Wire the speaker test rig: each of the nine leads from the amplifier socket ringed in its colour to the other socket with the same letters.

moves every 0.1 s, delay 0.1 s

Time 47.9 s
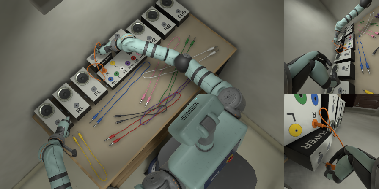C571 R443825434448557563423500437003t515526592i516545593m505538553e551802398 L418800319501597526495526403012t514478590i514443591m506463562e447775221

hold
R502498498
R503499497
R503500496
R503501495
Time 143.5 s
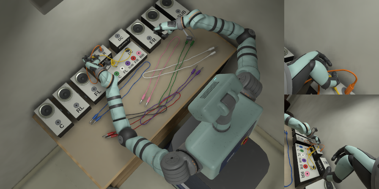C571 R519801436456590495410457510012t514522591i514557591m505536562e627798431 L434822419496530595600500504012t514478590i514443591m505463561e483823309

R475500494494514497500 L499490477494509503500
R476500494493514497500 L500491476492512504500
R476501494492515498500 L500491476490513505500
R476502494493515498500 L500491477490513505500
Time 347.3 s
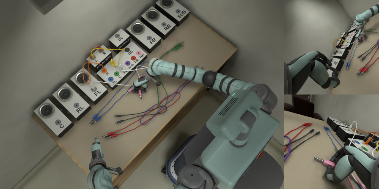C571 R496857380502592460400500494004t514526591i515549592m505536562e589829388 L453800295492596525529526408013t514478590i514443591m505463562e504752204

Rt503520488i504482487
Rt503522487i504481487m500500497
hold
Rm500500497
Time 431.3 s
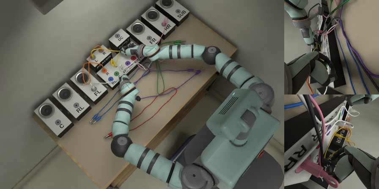C571 R478838443465549580408499460012t514522590i514557591m506537562e584797405 L470847389450586507487500401000t514467590i517459591m505462555e480783294

L507487486
L505481486
L503479486t501498499i500502499e495484490
L502481489m500501501
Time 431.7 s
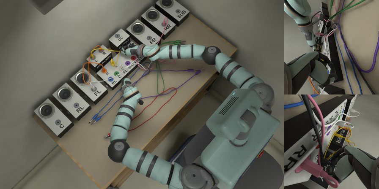C571 R478838443465549580408499460012t514522590i514557591m506537562e584797405 L472843383450586507487500401000t514467590i517459591m505462555e477780288

L502487492i500501499m500501502
L501493496t500498499
L501497498
Lm500500501
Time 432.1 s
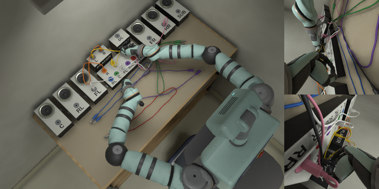C571 R478838442465549580408499460012t514522590i514557591m506537562e585797405 L473837379450587507486500401000t515467590i517458591m505463556e476775285

hold
hold
L498499502t500499499i500501499
L495499505500499500500t500502500i499497500m500500502
L491499508t500508500i499490500m500500504
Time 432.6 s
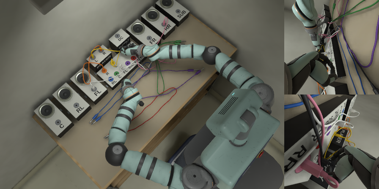C571 R478838442465549580408499460012t514522590i514557591m506537562e585797405 L472837380450587507487500401000t514467590i517458591m505463557e476775285

L487499511500499500500t500511500i499485500m500500505
L486499513500498501500i498488500
L486499514
L486500514501499500500
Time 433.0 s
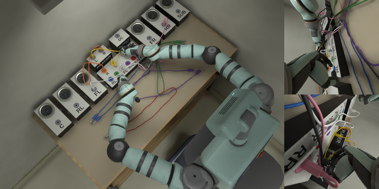C571 R478838442465549580408499460012t514522590i514557591m506537562e585797405 L467838385450587505489500401010t514476590i516445591m505463562e477776289

L485500514501498500500
L485499513
L487499512500499500500
L491499509
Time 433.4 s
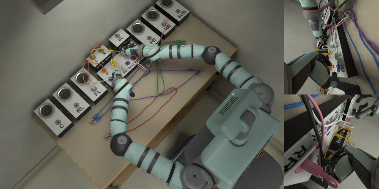C571 R478838443465549580408499460012t514522590i514557591m506537562e585797405 L460838391450587504491500400013t514478590i514443591m505463562e480778295

L494498505501499501500
L497498502
hold
L502498499500500500500
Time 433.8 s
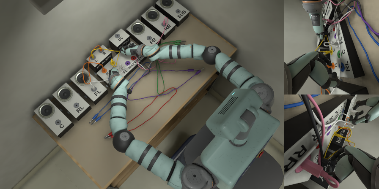C571 R478838443465549580408499460012t514522590i514557591m506537562e585797405 L456838394450586504492500400013t514478590i514443591m505463562e482779299

hold
hold
L499503500
L496507502
L494511503
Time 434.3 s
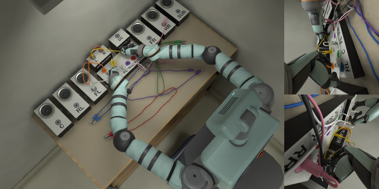C571 R478838442465549580408499460012t514522590i514557591m506537562e585797405 L456840395450587504492500400013t514478590i514443591m505463562e482780299

L494512503
L497511502
L500508500
L501505499
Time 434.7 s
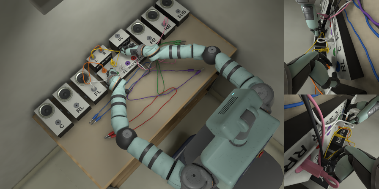C571 R478838443465550580408499460012t514522590i514557591m506537562e585797405 L453845397450587504492500400013t514478590i514443591m505463562e484784302

L502503498
L502501498
hold
Li500501501
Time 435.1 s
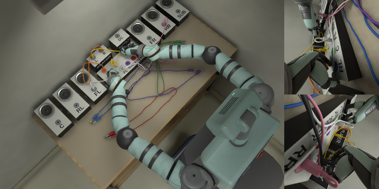C571 R478838442465549580408499460012t514522590i514557591m506537562e585797405 L453847397450587504492500400013t514478590i514443591m505463562e485786302

hold
Lt501498501i500502501
Lt501496501i501505501
hold
Lt501496500i501505500
Li500505500
Lt500498500i500505500
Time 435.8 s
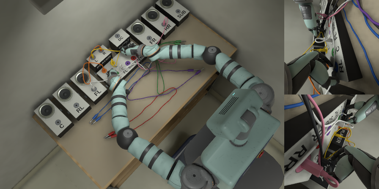C571 R478838442465549580408499460012t514522590i514557591m506537562e584797405 L453846397450587504492501400007t514475591i515447592m505463562e485786303

Lt500498500i500505500
Lt500498500i501505500
Lt500498500i500505500
Lt500497500i500505500
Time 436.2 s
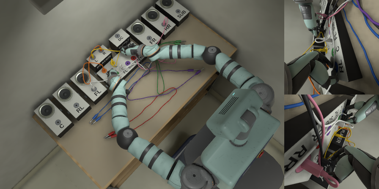C571 R478838442465549580408499460012t514522590i514557591m506537562e584797405 L453846397450587504492501400003t514472590i515451591m505463562e485786303

Lt500497500
Lt500496500i500504500
Lt500496500i500504500
Lt501496500
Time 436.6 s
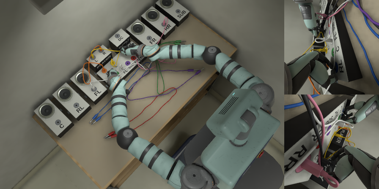C571 R478838442465549580408499460012t514522590i514557591m506537562e584797405 L453846397450587504492500400000t514470591i516455591m505463562e485786303

Lt501495500i501504500
Li501504499
Lt501499499i500501500
Lt501496497i500504498
Lt502494496i501506497m500500497
Lt502492496i502507496
